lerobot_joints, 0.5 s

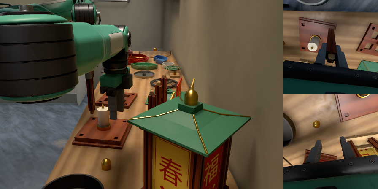R joints 94 22 -96 105 -87 84 -80, 517 -14 160, 0 0 -100, 29 96 0, 45. L joints 102 55 -96 135 97 -88 69, 402 207 207, 1 0 -100, 18 98 0, 21. Torso joints 597. Base. Camera 582 -688 472, 1 93 -36, 100 -1 0
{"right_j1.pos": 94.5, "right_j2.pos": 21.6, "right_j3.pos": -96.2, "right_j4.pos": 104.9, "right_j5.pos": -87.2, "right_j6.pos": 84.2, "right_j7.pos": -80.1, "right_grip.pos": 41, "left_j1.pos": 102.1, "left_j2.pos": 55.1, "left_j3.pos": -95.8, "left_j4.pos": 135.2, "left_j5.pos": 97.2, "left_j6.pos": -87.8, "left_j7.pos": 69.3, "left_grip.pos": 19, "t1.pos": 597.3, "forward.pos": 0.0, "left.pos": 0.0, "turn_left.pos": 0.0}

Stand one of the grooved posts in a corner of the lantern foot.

{"right_j1.pos": 94.5, "right_j2.pos": 21.6, "right_j3.pos": -96.2, "right_j4.pos": 105.0, "right_j5.pos": -87.2, "right_j6.pos": 84.2, "right_j7.pos": -80.1, "right_grip.pos": 41, "left_j1.pos": 101.1, "left_j2.pos": 55.1, "left_j3.pos": -96.3, "left_j4.pos": 135.4, "left_j5.pos": 96.0, "left_j6.pos": -87.2, "left_j7.pos": 69.5, "left_grip.pos": 11, "t1.pos": 597.4, "forward.pos": -0.1, "left.pos": 0.0, "turn_left.pos": 0.0}
